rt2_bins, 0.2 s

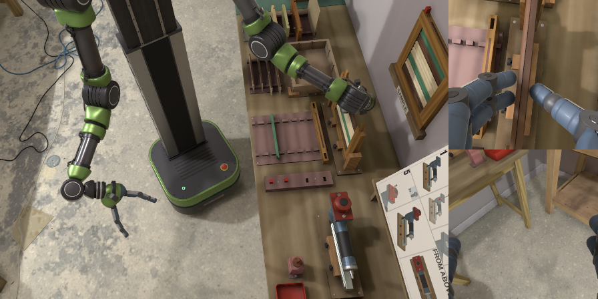R 516 -347 186, 74 37 -56, 41 -91 -6, 126, tips 0 -75 146, 12 74 147, -12 74 147. L 536 539 210, -42 17 -89, 39 92 -1, 14, tips 0 15 145, 12 -15 146, -12 -15 146. Base. Camera 1074 -216 1395, -46 18 -87, 48 88 -7

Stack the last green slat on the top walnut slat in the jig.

0 128 128 128 128 128 128 0 128 128 128 128 128 128 128 128 128 128 128 133 128 128 128 223 128 129 128 128 128 128 128 128 128 128 128 128
